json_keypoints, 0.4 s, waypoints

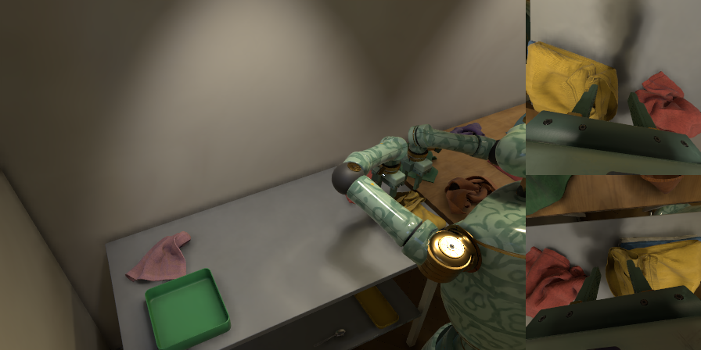R 530 -66 121, 0 1 -100, -99 -14 0, 47. L 512 67 129, 0 0 -100, 99 14 0, 55. Base. Camera -316 860 1152, 71 -28 -64, -41 -91 -6
{"right": {"points": [529.8, -66.7, 240.7, 562.9, -61.3, 120.7, 496.4, -70.6, 120.7]}, "left": {"points": [511.3, 67.5, 249.2, 548.8, 72.0, 129.3, 474.6, 61.8, 129.1]}, "base": [0.0, 0.0, 0.000]}

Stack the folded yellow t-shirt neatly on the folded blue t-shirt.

{"right": {"points": [537.6, -67.9, 217.0, 572.2, -62.3, 97.0, 502.8, -72.0, 97.0]}, "left": {"points": [475.3, 61.0, 229.0, 536.8, 67.2, 116.3, 446.6, 54.6, 104.0]}, "base": [-0.1, 0.0, 0.000]}
